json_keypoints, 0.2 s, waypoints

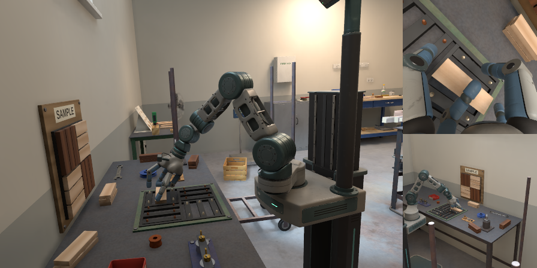R 543 -194 52, 54 -9 -84, -16 -99 0, 156, tips 0 -88 158, 41 0 158, 0 87 158, 13 0 136. Base. Camera 659 839 467, -29 -94 -19, -95 30 -6
{"arm": {"points": [478.5, -183.8, 152.2, 556.9, -107.5, 51.5, 529.0, -281.1, 51.6], "thumb": [0.0, -87.6, 157.7], "index": [41.3, 0.0, 157.6], "middle": [0.0, 87.3, 157.6], "ring": [12.6, 0.0, 135.9]}, "base": [0.0, 0.0, 0.000]}

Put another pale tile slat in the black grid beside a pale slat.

{"arm": {"points": [507.6, -152.8, 176.2, 588.0, -78.5, 75.4, 555.5, -251.4, 75.5], "thumb": [0.0, -88.1, 157.7], "index": [40.9, 0.0, 157.5], "middle": [0.0, 87.8, 157.2], "ring": [12.7, 0.0, 135.9]}}
